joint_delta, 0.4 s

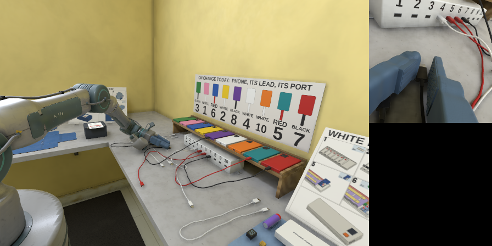R joints -72 78 51 -70 83 -56, 465 587 19, 85 -40 -34, -40 -91 9, 15. Torso joints 143. Base. Camera 357 -332 426, 20 94 -28, 98 -20 4

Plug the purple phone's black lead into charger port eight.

R500482514502502494496 B500500500
